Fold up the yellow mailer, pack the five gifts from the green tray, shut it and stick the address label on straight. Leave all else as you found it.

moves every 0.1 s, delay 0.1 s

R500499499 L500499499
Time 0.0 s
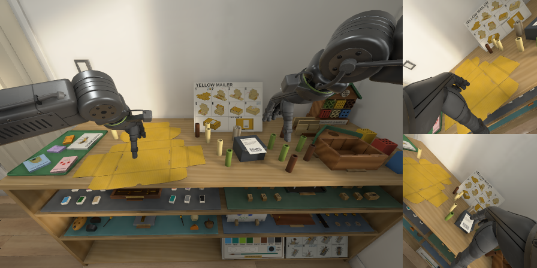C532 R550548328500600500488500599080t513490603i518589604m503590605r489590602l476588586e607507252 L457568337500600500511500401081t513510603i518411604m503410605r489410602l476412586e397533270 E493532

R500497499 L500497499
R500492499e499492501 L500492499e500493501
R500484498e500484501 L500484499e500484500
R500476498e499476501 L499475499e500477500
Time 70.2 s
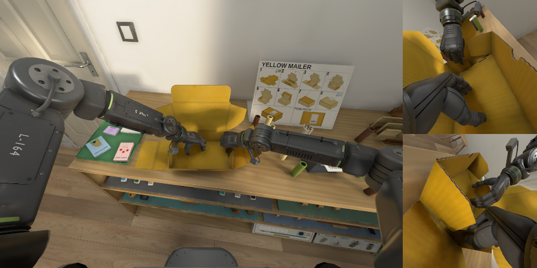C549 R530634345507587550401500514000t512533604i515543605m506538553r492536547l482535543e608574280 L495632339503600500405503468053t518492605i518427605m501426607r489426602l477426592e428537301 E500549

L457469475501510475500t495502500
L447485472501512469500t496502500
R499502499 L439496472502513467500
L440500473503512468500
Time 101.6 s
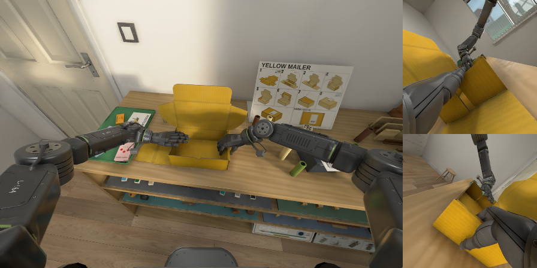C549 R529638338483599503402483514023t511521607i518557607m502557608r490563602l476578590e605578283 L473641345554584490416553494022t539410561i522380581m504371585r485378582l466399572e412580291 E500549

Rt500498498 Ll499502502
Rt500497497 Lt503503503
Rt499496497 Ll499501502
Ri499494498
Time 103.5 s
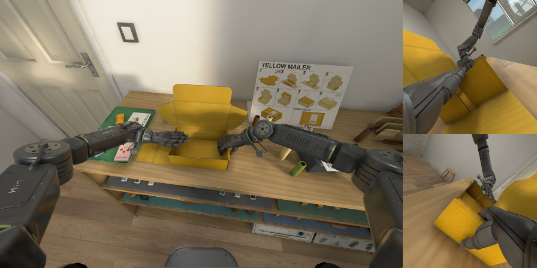C549 R529639338484599503402484514017t511526606i519556606m503557607r490563602l476579590e605578283 L473641345554584490416553495023t539411563i522380581m504371585r485378582l466395570e411579291 E500549

Rt504525492m501485494
Ll499505505
Lt503501501
hold
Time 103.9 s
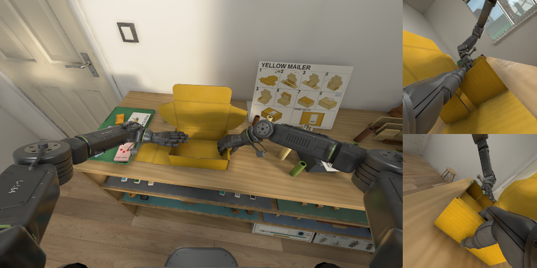C549 R529639338484599502402484514016t511526607i519555606m503556606r490563602l476579590e605578283 L473641345554584491416553495023t540411563i522380581m504371585r485378582l467397572e411580291 E500549

hold
R500499499 Lt503502501
R499496499 Lt504503502
R499493500
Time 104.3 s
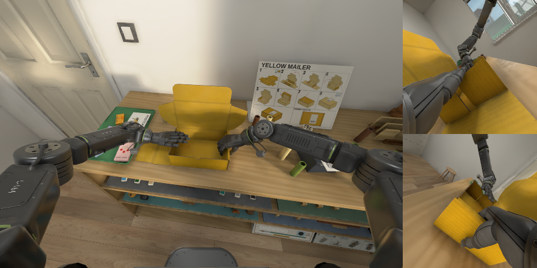C549 R529638338484599502402484515015t511527607i519554606m503555606r490563602l476579590e605578282 L473641345554584490416553494023t540411562i522380581m504371585r485378582l467398572e411579291 E500549

R499491500 Lt506504502
R499492500
Lt505503502
R498497500
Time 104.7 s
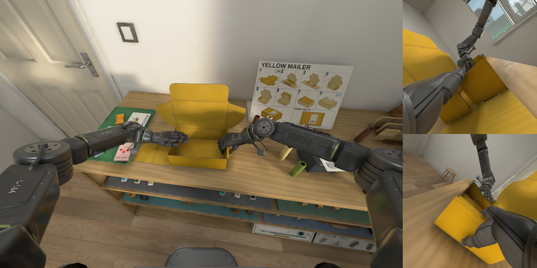C549 R529636338484599502402484515007t512529606i519549604m503549604r490563602l476580590e605577282 L472641345554584490416553494023t539411562i522380581m504371585r485378582l467398572e411579291 E500549

Ri499492497 Lt507503503
Rl502498501 Lt505502503
Rm500493497l503496502 Lt504502502
Rl503494502 Lt502502502
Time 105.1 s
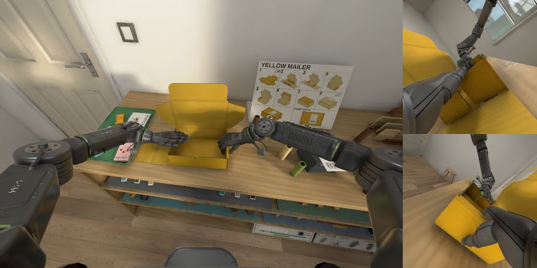C549 R529636338484599502402484514006t511530606i519548604m503549604r490563602l478578590e605576282 L472641345554584490416553494023t542411562i522380581m504371585r485378582l467398572e411579291 E500549

R498500500
R498507500 Lt503503502
R498514500
R497516500500500500500
